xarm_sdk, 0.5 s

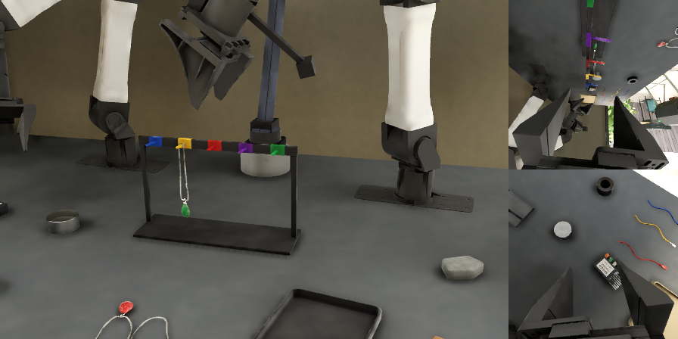R 335 -347 118, 46 37 -81, 76 -63 15, 75. L 309 34 221, 6 -57 -82, 100 1 7, 75. Camera 1049 393 409, -87 -35 -34, -36 93 -2
right.set_servo_cartesian([334.6, -346.8, 118.3, 169.5, -34.9, 56.3])
right.set_gripper_position(850)
left.set_servo_cartesian([309.0, 33.9, 220.8, 175.2, 34.5, 87.6])
left.set_gripper_position(849)

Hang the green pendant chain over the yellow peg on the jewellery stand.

left.set_servo_cartesian([308.5, 40.6, 226.6, 175.3, 34.6, 87.6])
left.set_gripper_position(848)
